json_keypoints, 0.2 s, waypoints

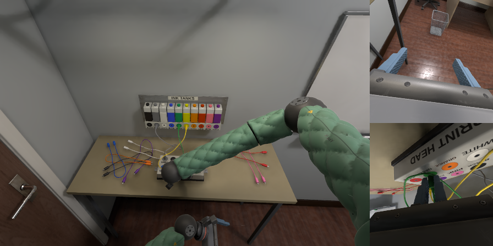R 678 10 923, 64 -30 -71, 42 91 -1, 13. L 403 -167 813, 0 -87 -50, -100 0 0, 99. Base. Camera 145 4 1673, 76 3 -65, 4 -100 0
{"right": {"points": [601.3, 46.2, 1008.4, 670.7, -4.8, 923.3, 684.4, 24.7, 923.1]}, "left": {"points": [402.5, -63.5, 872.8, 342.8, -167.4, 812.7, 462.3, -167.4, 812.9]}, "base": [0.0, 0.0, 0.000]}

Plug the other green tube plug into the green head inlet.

{"right": {"points": [602.8, 44.2, 1004.2, 673.4, -0.2, 917.3, 681.8, 18.0, 917.2]}, "left": {"points": [403.0, -63.5, 872.7, 343.2, -167.5, 812.8, 462.7, -167.5, 812.7]}, "base": [0.1, 0.0, 0.000]}
